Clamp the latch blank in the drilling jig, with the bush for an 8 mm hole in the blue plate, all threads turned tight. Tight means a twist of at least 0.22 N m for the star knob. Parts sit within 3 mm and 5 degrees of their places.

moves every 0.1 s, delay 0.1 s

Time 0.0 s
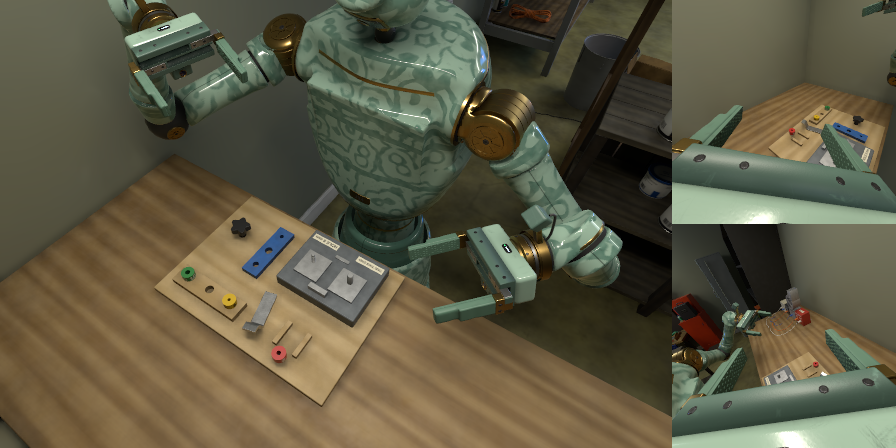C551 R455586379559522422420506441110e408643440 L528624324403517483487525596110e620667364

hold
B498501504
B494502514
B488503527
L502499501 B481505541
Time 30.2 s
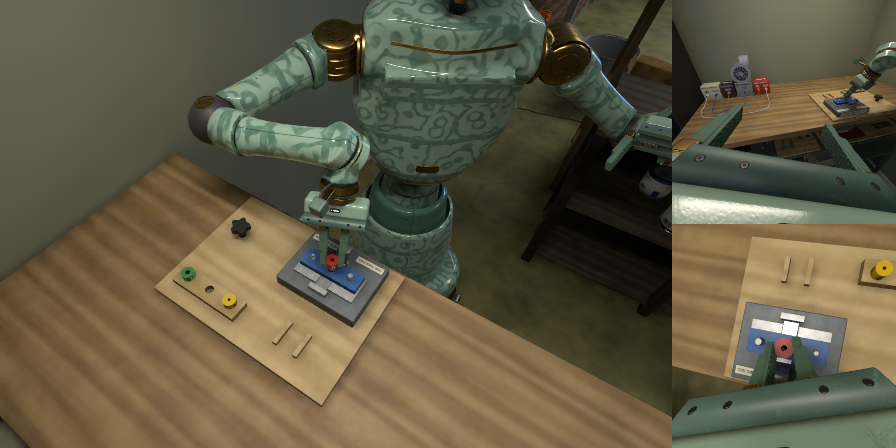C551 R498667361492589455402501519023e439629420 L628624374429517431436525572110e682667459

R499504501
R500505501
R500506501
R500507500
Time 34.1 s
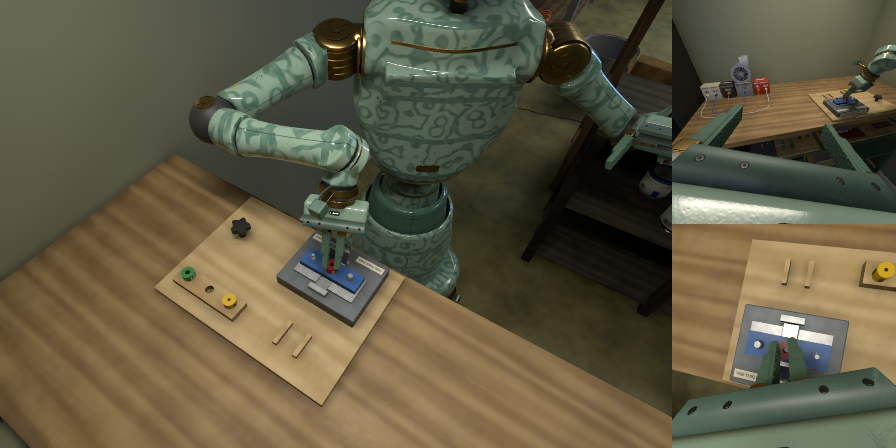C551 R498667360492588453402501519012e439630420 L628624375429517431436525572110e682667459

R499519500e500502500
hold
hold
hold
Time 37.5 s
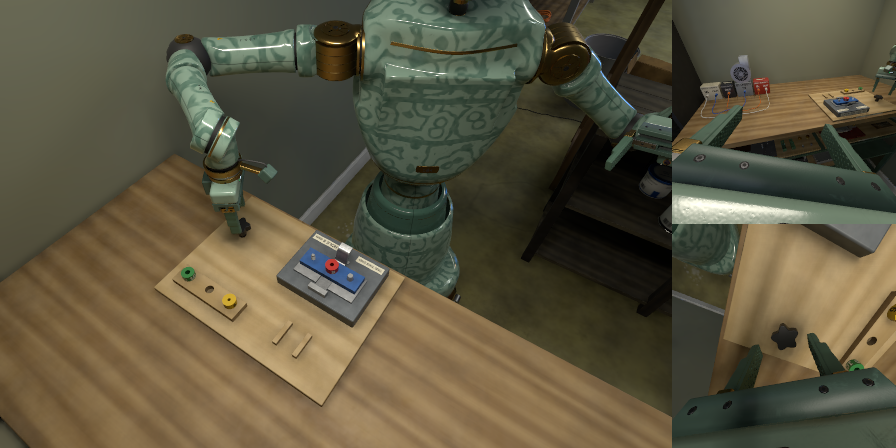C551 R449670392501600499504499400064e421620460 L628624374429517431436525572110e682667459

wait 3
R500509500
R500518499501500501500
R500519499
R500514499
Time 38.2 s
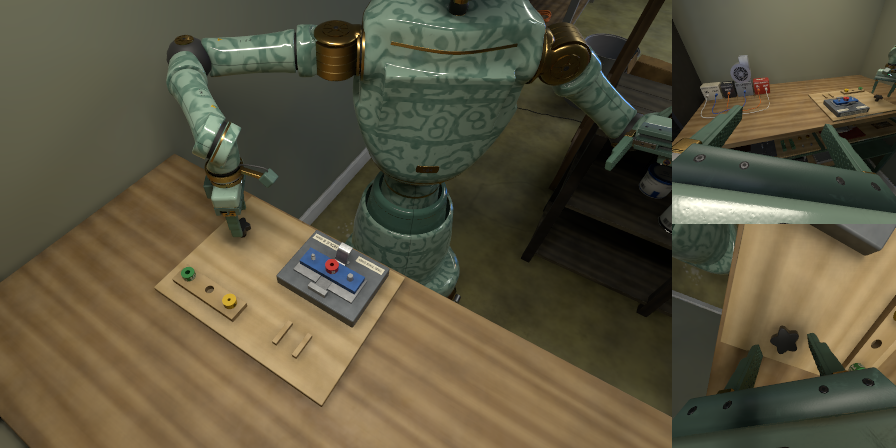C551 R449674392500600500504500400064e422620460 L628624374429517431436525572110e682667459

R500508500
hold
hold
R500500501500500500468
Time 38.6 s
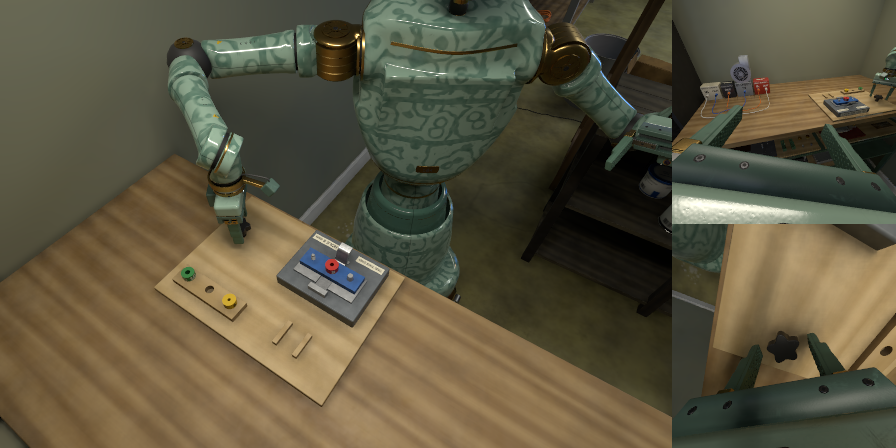C551 R449678391500600500504500400064e422621459 L628624374429517431436525572110e682667459

hold
hold
hold
R500499500
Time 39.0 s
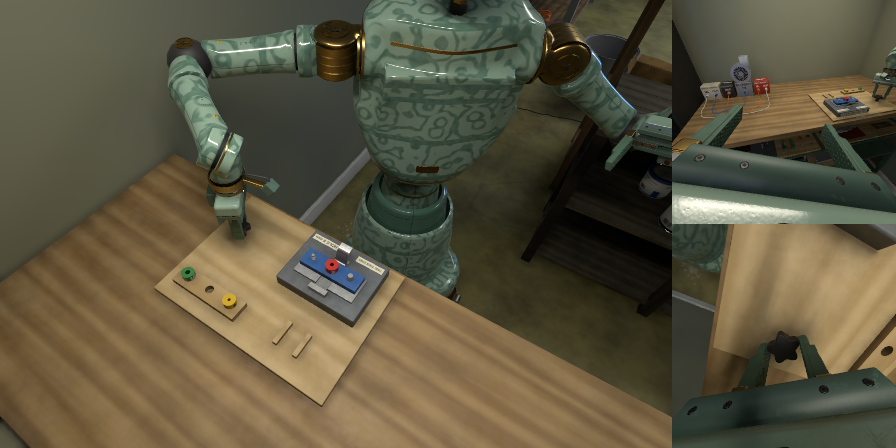C551 R449678392500600500504500400041e422621459 L628624374429517431436525572110e682667459

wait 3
R500489500
R501476500
R502463499500499500500
R505457497500495500500
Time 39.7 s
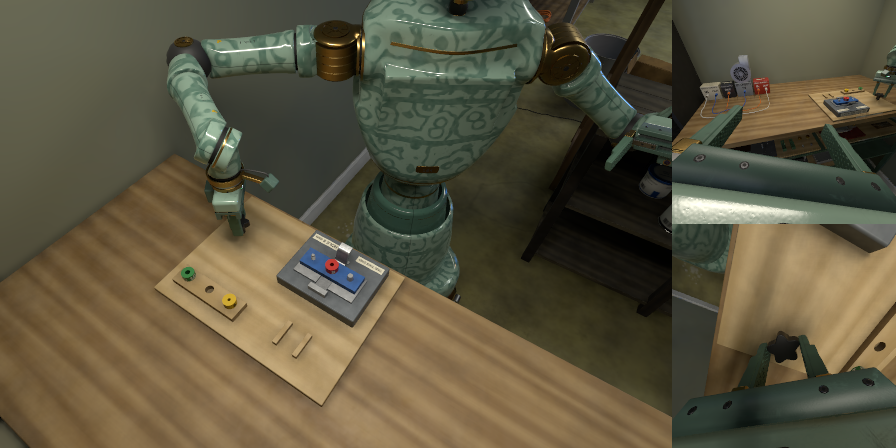C551 R449673391500600500504500400041e422620459 L628624374429517431436525572110e682667459

R518467488500482500500
R532483480500469500500e506494466
R539493475501463500500e509492460
R539497474500461500500
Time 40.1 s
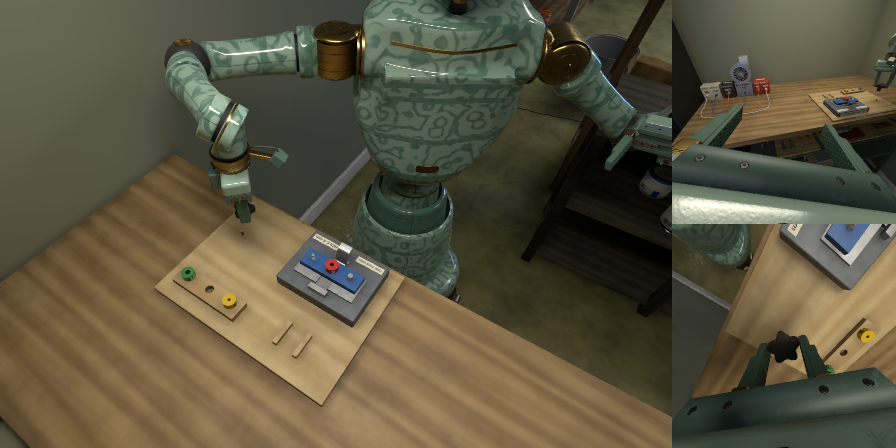C551 R457660387500600500529500404041e423618451 L628624374429517431436525572110e682667459

R539499475500461500500
R539499476500462500500
R538498476499463499500
R535498478499465499500
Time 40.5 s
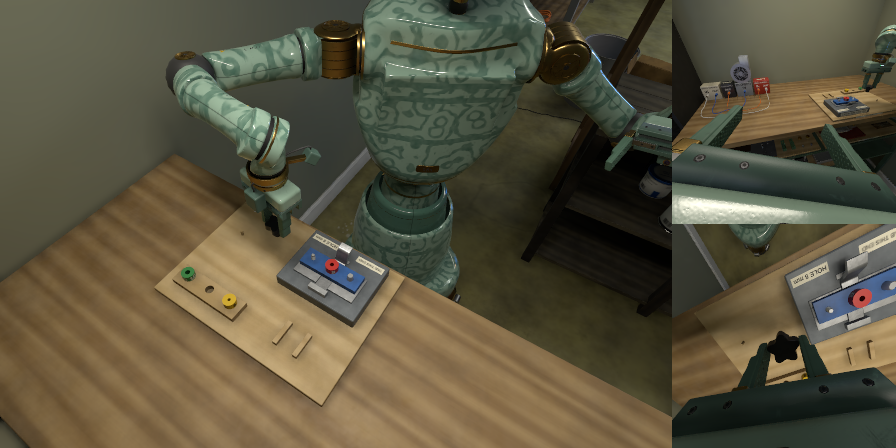C551 R474659377499600500576501435041e430615434 L628624374429517431436525572110e682667459

R530500482500471500500
R524502485500477500500
R515505490499485500500
R507508496499492500500
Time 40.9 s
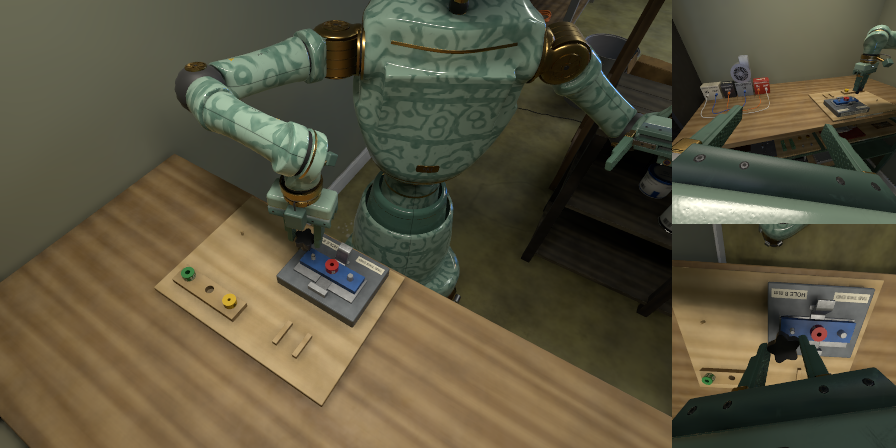C551 R487659369499600500597501474041e437613422 L628624374429517431436525572110e682667459

R502506499500497499500
hold
R500499501500500500500
R500499501
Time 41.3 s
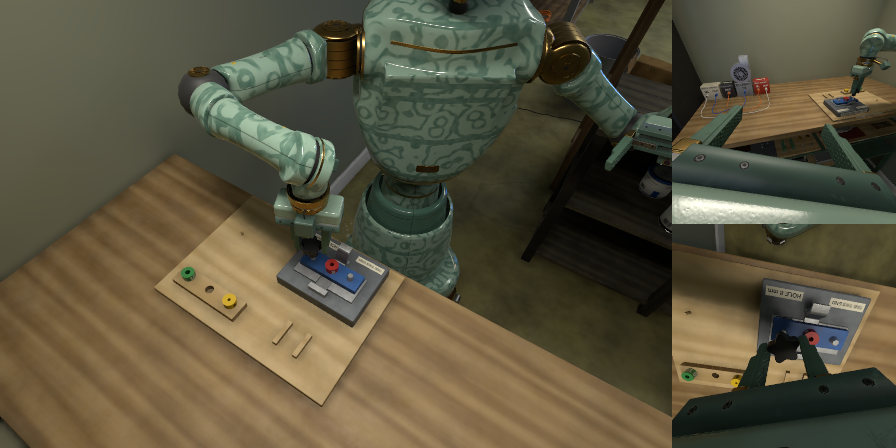C551 R489662368500600500598500482041e438614420 L628624374429517431436525572110e682667459

hold
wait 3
R500500501
R501502502
R501504503
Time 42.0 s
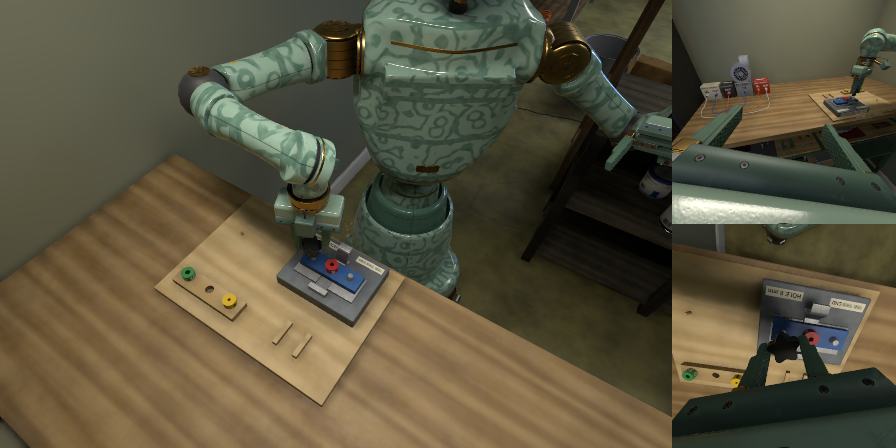C551 R489662368499600499598500482041e438614420 L628624374429517431436525572110e682667459

R500505502
R500505501
R500505500
R500505500
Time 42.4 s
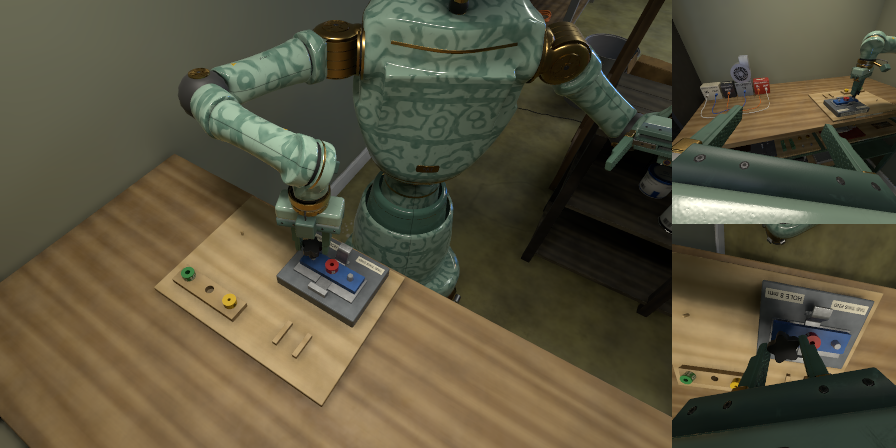C551 R489664368499600499598500482041e438615420 L628624374429517431436525572110e682667459

R500505501
R500504501
R500503500
R500500500
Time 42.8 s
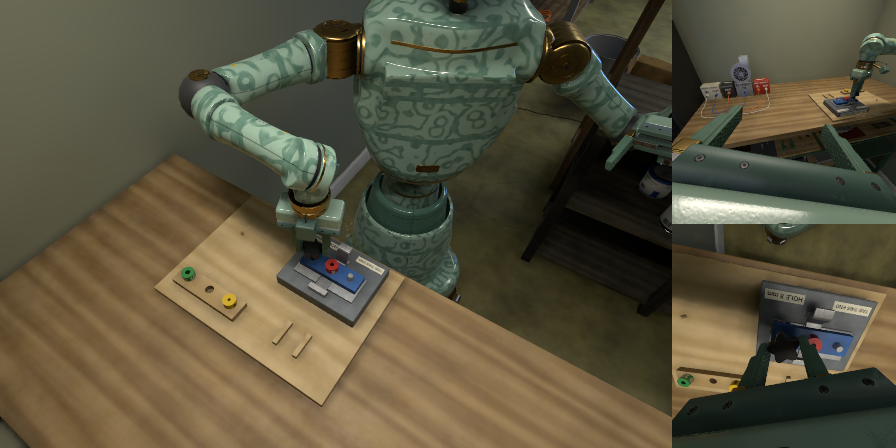C551 R489665368499600499598500482041e438616420 L628624374429517431436525572110e682667459

hold
hold
hold
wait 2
R500500500500523500500
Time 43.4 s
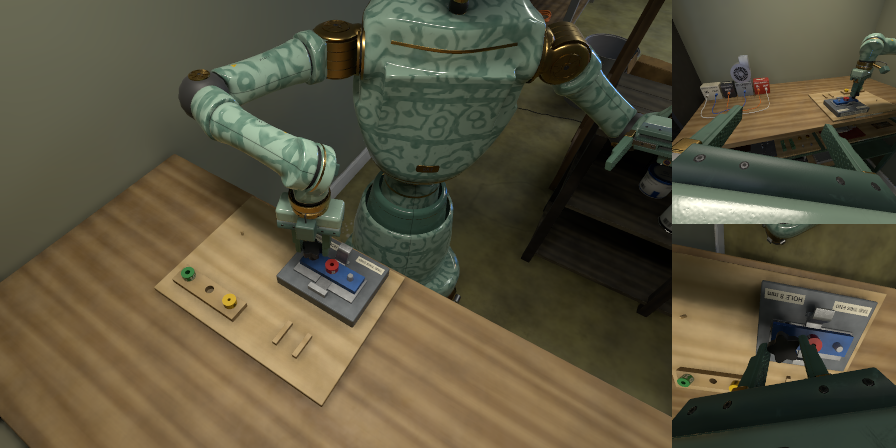C551 R489665368499600500598500482041e438616420 L628624374429517431436525572110e682667459

R500500500499546500500
R500500500499556500500
R500500500499556500500
R500500500499556500500
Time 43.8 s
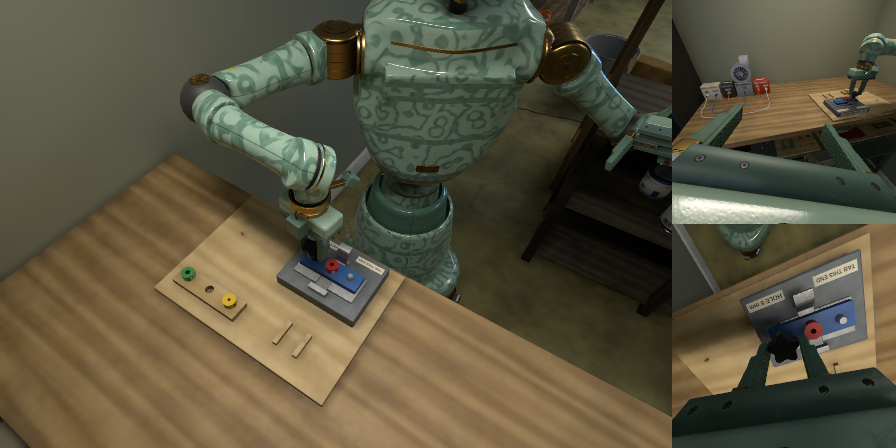C551 R489665368500600500568500426041e438618420 L628624374429517431436525572110e682667459

R500500500499557500500
R500500500499557501500
R500500500499556501500
R500500500499556500500e502514499
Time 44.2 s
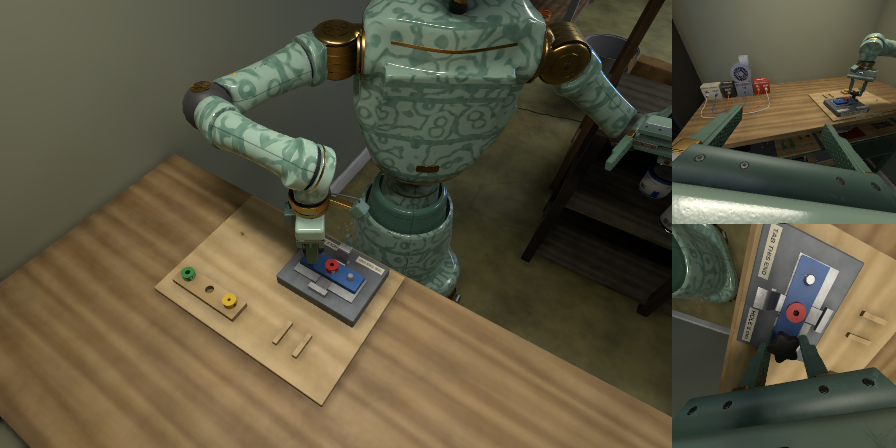C551 R489666368500600500491500400041e438622420 L628624374429517431436525572110e682667459

R500501500499557500500
R500501500499557501500
R500500500499556501500
R500501500499556501500
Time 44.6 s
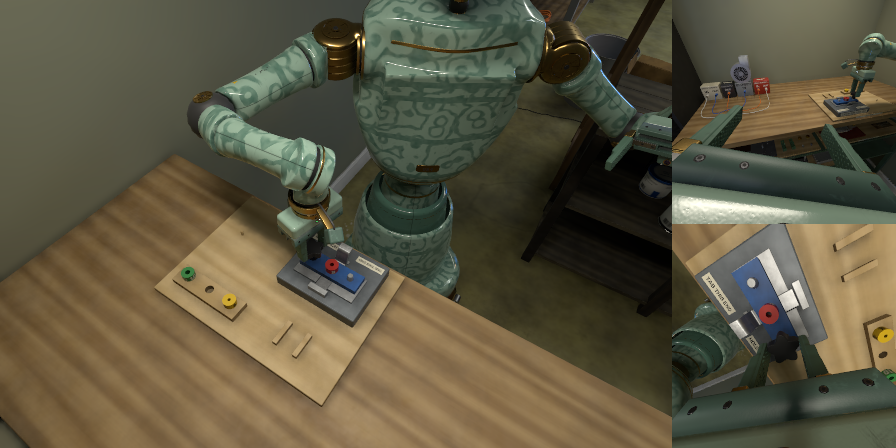C551 R489666368500600501420501440041e439627419 L628624374429517431436525572110e682667459

R500501500499556501500e501505499
R500501500499557501500e500500500
R500501500499557502500e500498500
R500501500499556502500
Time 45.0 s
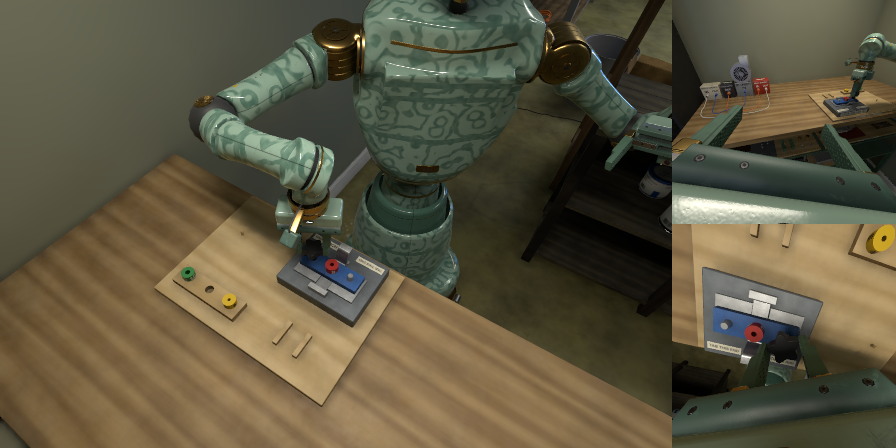C551 R489666368501600500402501519041e440629419 L628624374429517431436525572110e682667459

R500501500499556502500e501499498
R500500500500556501500e500497499
R500500500500556501500
R500500500500557501500e501501499
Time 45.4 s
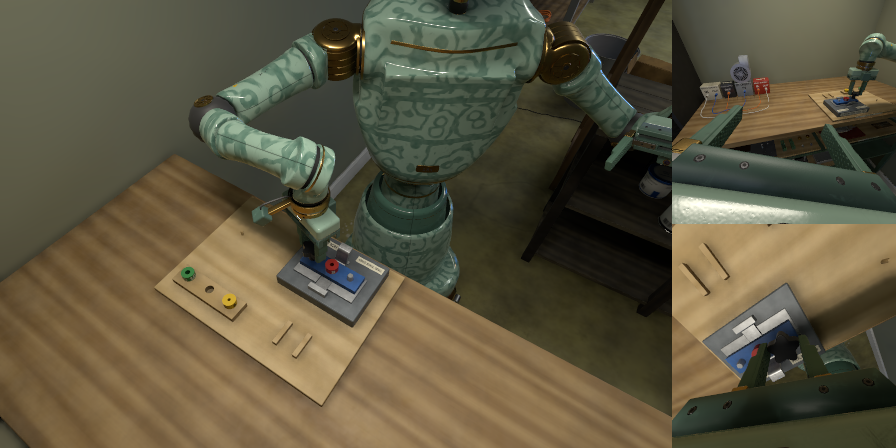C551 R489666368500600499448501585041e439629419 L628624374429517431436525572110e682667459

R500500500500557500500e500497499
R500500500500556500500e499496500
R500500500499554500500
R500500500499541500500
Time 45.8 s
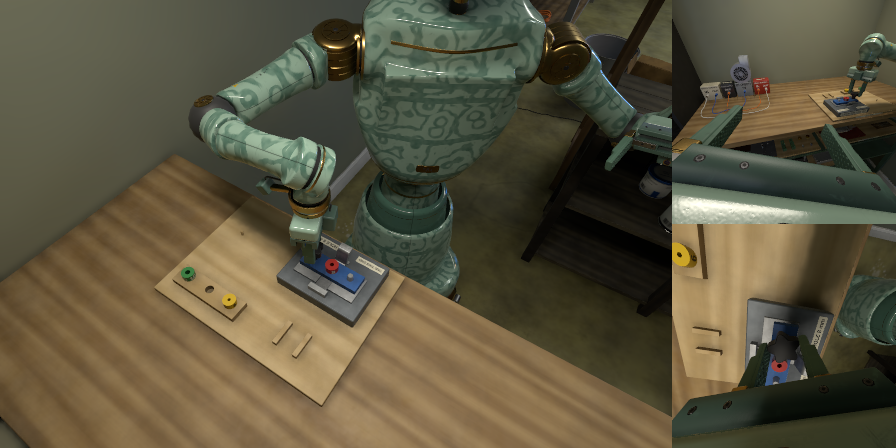C551 R489666368500600499528501596041e440629419 L628624374429517431436525572110e682667459

R500500500500527500500e500499500
R500500500499520500500
R500500500499519500500
R500500500500519500500
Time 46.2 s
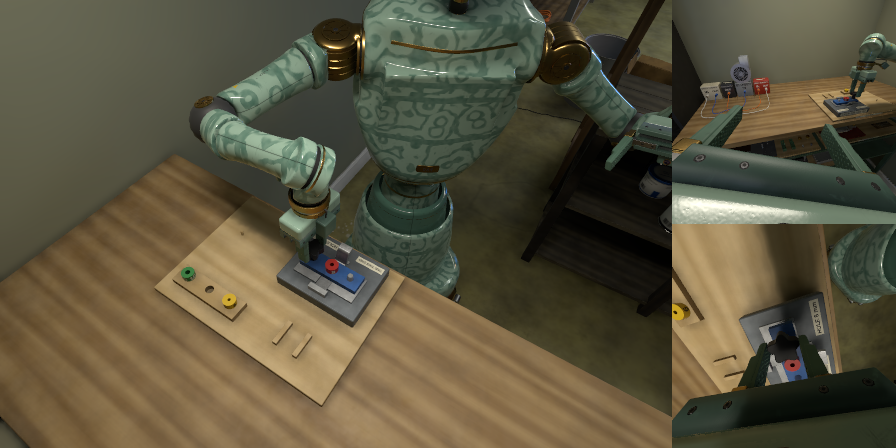C551 R489666368500600500564500577041e440629419 L628624374429517431436525572110e682667459

R500500500499521501500
R500500500499534501500
R500500500499544501500
R500500500499532501500
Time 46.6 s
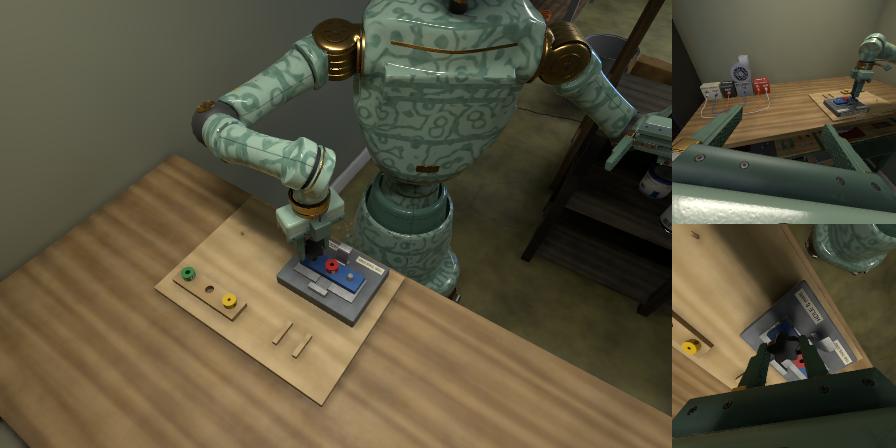C551 R489666368500600500590500543041e440631419 L628624374429517431436525572110e682667459

hold
hold
hold
R500500500499500501511
hold
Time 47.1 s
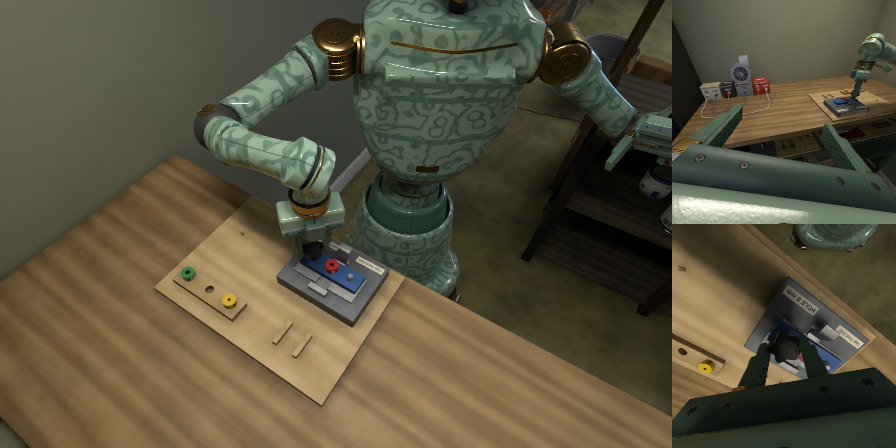C551 R489666368500600500597500525041e441633419 L628624374429517431436525572110e682667459

hold
R500500500
R500500500500488500500
R500500500501466500500
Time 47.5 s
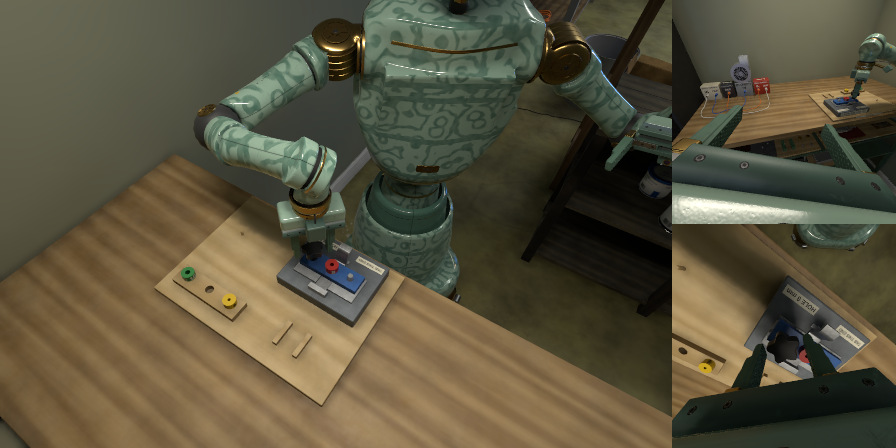C551 R489666368500600499597501525052e441633419 L628624374429517431436525572110e682667459

R500499500501451500500
R500499500500446500500
R500499501500446500500
R500499501501446500500
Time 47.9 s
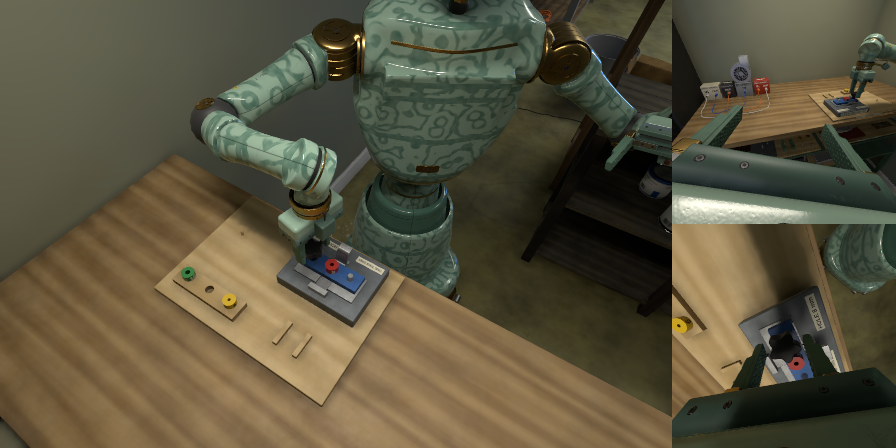C551 R489666368499600499564501577052e440629419 L628624374429517431436525572110e682667459

R500499500501446500500
R500499500500446500500
R500500501500445499500
R500500501501445500500
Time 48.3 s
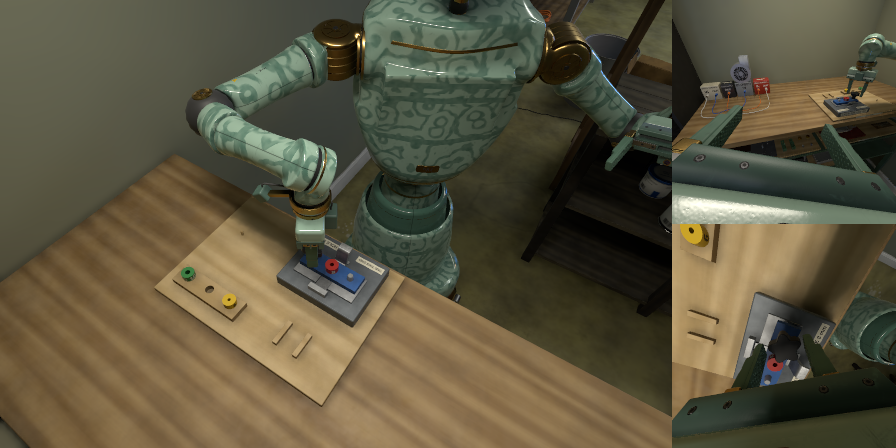C551 R489666368499600499489501599052e439624419 L628624374429517431436525572110e682667459

R500499501501446500500
R500499501500446500500
R500500501500446500500
R500500501500446500500
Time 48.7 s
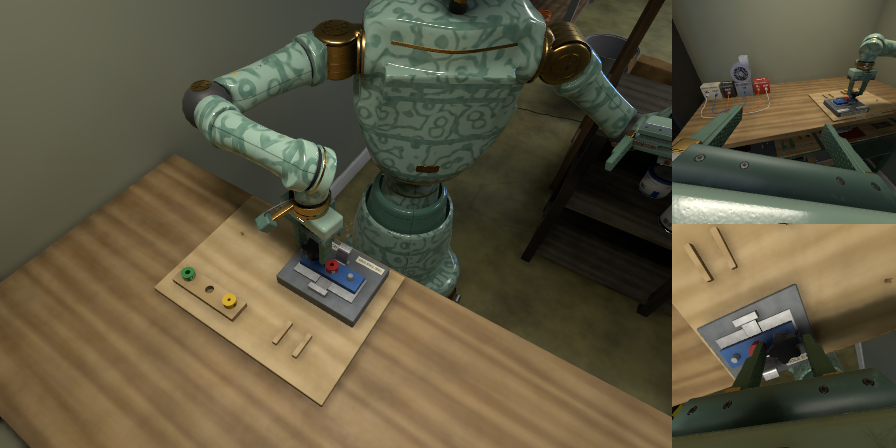C551 R489666368500600500421500561052e438620420 L628624374429517431436525572110e682667459

R500499500501445499500
R500499500500445500500
R500499500500446500500
R500499501500446500500
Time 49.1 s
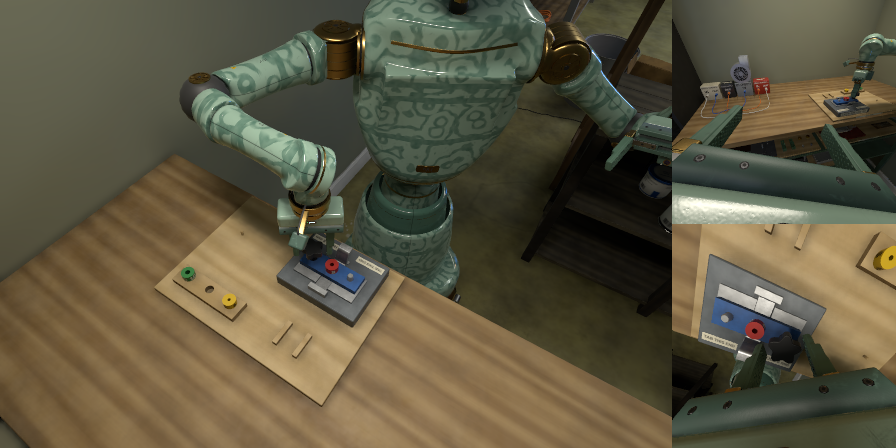C551 R489666368499600500401499484052e438617420 L628624374429517431436525572110e682667459

R500499500500446500500
R500500501501446500500
R500500500501445500500
R500499500500445500500
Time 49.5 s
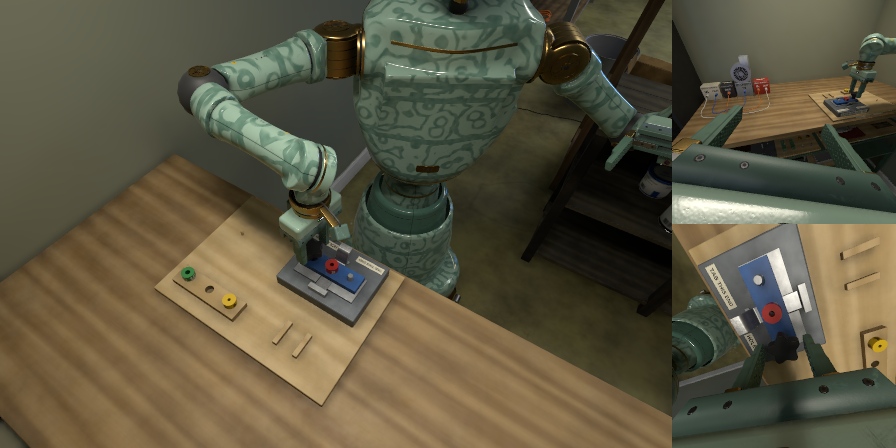C551 R489666368499600500443499418052e438614420 L628624374429517431436525572110e682667459

R500499500500445499500
R499499501500446500500
R499500501500446500500
R500499501501446500500
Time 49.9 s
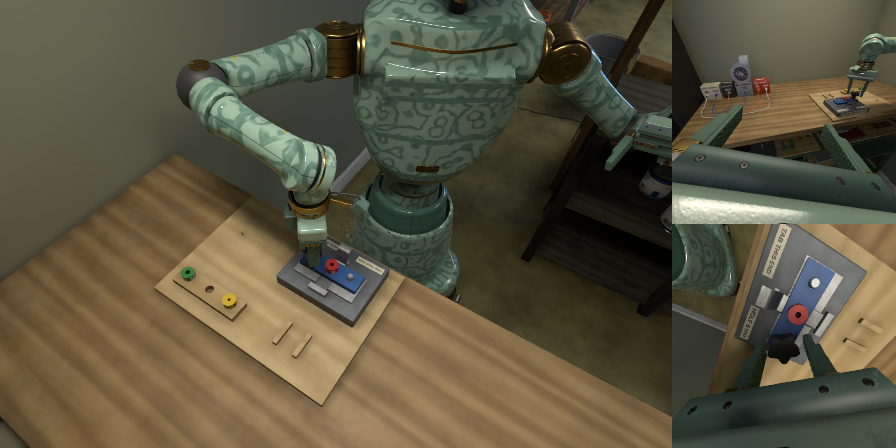C551 R489666368499600499520499402052e438611421 L628624374429517431436525572110e682667459

R500500500501445500500
R500500500500445500500
R500500500500458500500
R500499500500479500500
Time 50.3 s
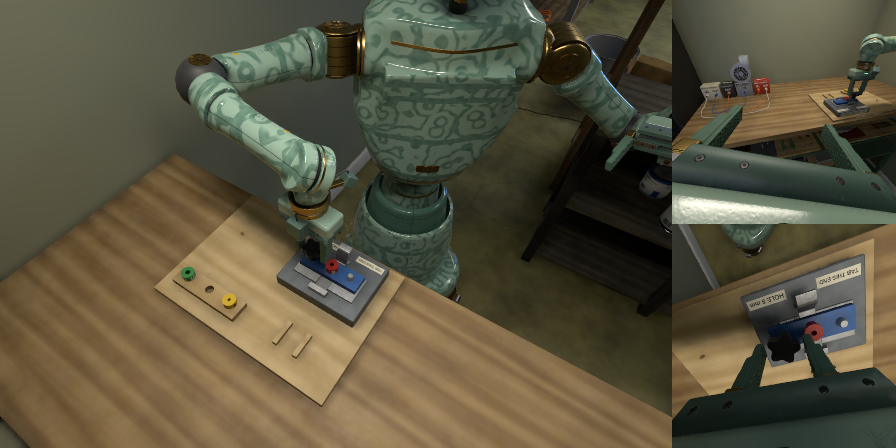C551 R489666368499600499585500447052e439608421 L628624374429517431436525572110e682667459

hold
hold
R500500501500501500479
hold
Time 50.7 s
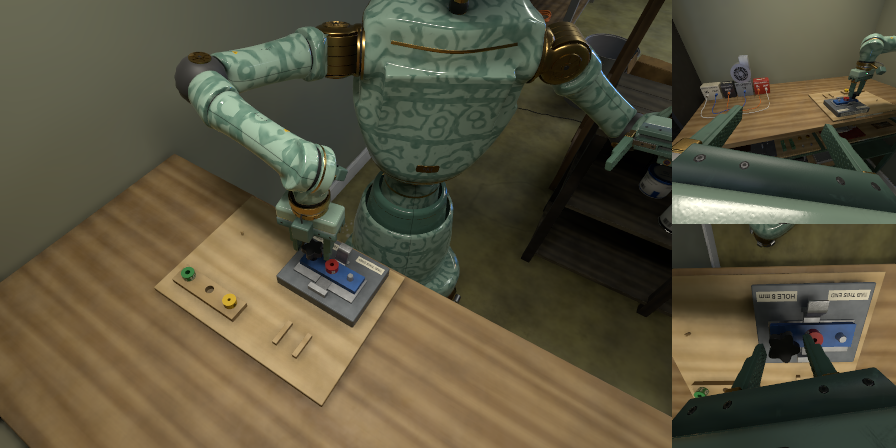C551 R489666368500600499593500463052e439608421 L628624374429517431436525572110e682667459

hold
hold
R500499501500512500500
R500499501500534500500
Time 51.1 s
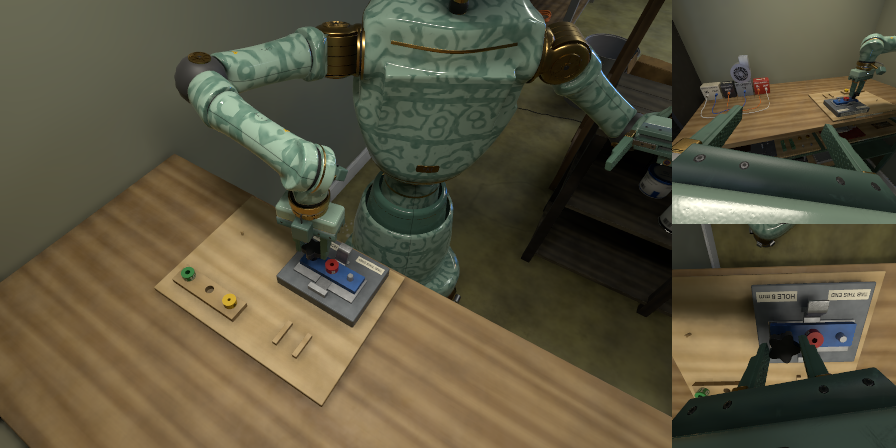C551 R489666368500600499593500463041e439608421 L628624374429517431436525572110e682667459

R500499501500551500500
R501499501500556500500
R501499501500556500500
R501499501500556500500
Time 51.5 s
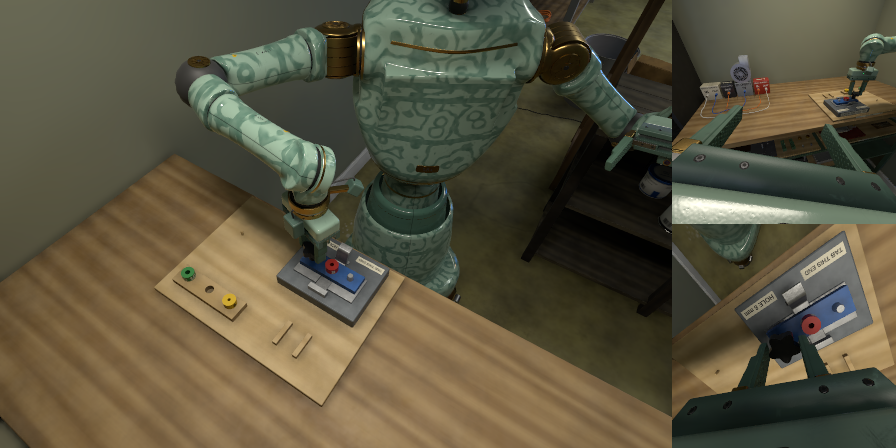C551 R489666368500600500552500415041e438610421 L628624374429517431436525572110e682667459

R501499501500557500500
R501499500500557500500e500504499
R501499500500556500500
R501499500499556501500
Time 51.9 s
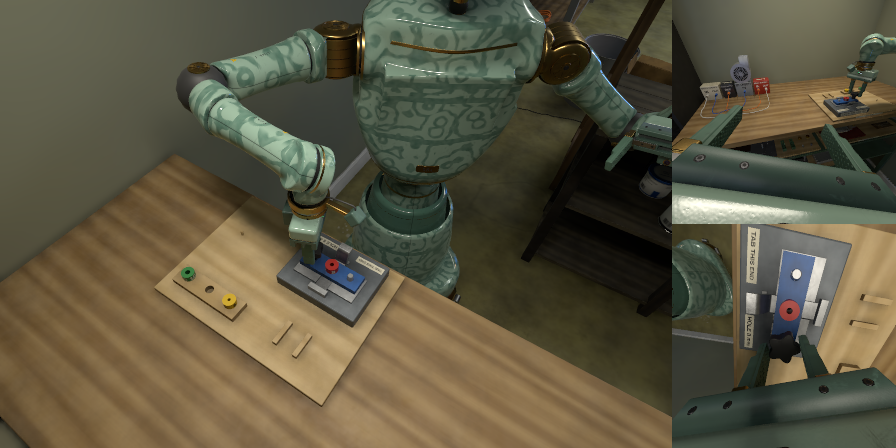C551 R489666368500600500472500404041e438613421 L628624374429517431436525572110e682667459

R501500500499557501500
R501500500499557500500
R501500499499556501500
R501500499500556501500
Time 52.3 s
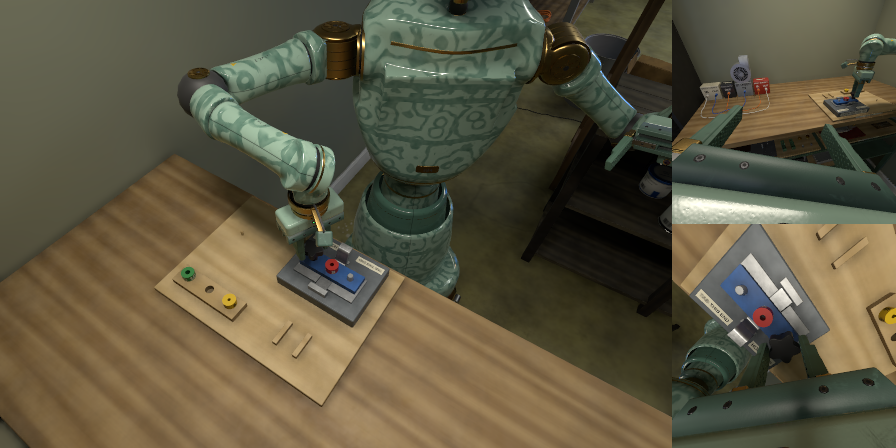C551 R489666369500600500410500457041e438616421 L628624374429517431436525572110e682667459

R501500499499557501500
R500500499499557501500
R500500499499556501500
R500500499499556501500
